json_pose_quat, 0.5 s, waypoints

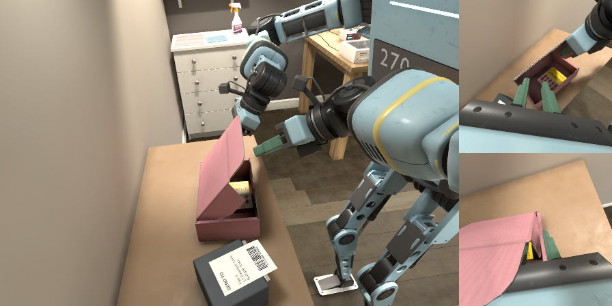R 480 -150 139, 55 -5 -83, -12 -99 -2, 30. L 432 34 233, 65 -45 -61, -75 -51 -42, 25. Base. Camera 584 481 579, -14 -79 -60, -97 22 -6
{"right": {"position": [0.480, -0.150, 0.139], "rotation": [0.009, 0.955, -0.059, 0.290], "gripper": 0.030}, "left": {"position": [0.432, 0.034, 0.233], "rotation": [0.010, 0.748, -0.496, 0.441], "gripper": 0.025}, "base": [0.000, 0.000, 0.000]}

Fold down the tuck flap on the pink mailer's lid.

{"right": {"rotation": [0.003, 0.956, -0.060, 0.288]}, "left": {"position": [0.439, 0.029, 0.259], "rotation": [0.006, 0.643, -0.643, 0.416]}}
